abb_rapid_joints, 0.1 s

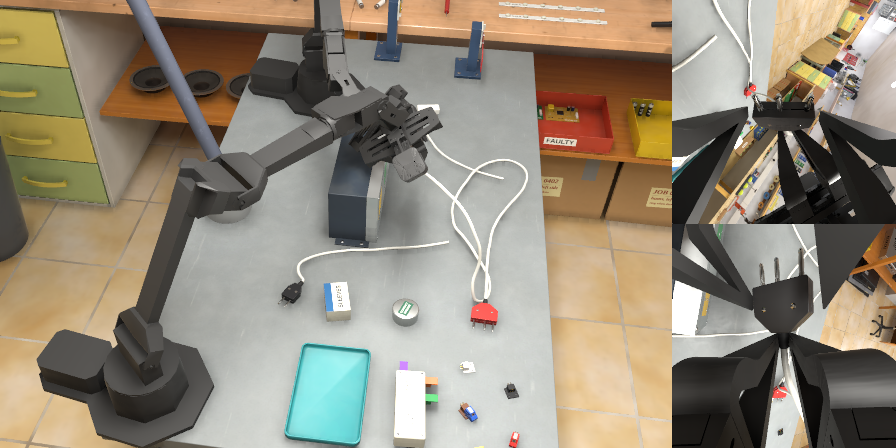R joints 57 29 58 -4 63 116, 400 24 209, 34 39 -86, 76 42 49, 8. L joints 67 8 109 -87 39 39, 379 57 207, 85 -37 -38, 48 23 85, 66. Camera 597 -1066 1107, -23 68 -69, 95 31 -1
T_ROB_R: MoveAbsJ [56.7,28.6,57.6,-4.1,62.9,116.0], vmax, fine, tool0;
T_ROB_R: g_MoveTo 8.2;
T_ROB_L: MoveAbsJ [66.6,7.7,108.7,-86.7,39.2,38.8], vmax, fine, tool0;
T_ROB_L: g_MoveTo 65.6;

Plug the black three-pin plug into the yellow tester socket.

T_ROB_R: g_MoveTo 3.7;
T_ROB_L: MoveAbsJ [66.9,7.3,109.0,-85.7,39.5,37.8], vmax, fine, tool0;
T_ROB_L: g_MoveTo 65.2;
